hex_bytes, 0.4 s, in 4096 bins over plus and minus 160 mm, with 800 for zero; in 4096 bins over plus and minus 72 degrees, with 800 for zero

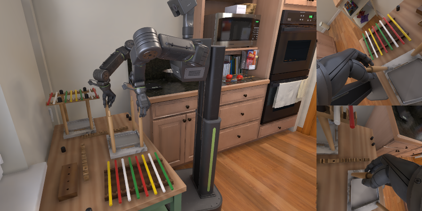R -326 381 1037, -11 94 -32, 31 34 89, 18, tips 13 22 105, 20 53 106, 5 53 105, -8 36 47, -18 35 43. L -106 380 903, -17 94 30, -47 -34 82, 18, tips 13 -24 105, 21 -55 106, 6 -54 105, -9 -36 47, -18 -35 43. Base. Camera 614, -1 35 94, 100 2 0

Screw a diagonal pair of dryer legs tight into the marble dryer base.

8147FA7FB7FE6B646EA528027BF8048018628028008448008017E581B7FD7F380E7F480C8018039384A9AA57FA83E8028037BF8028007C8801800800800800800800800800800
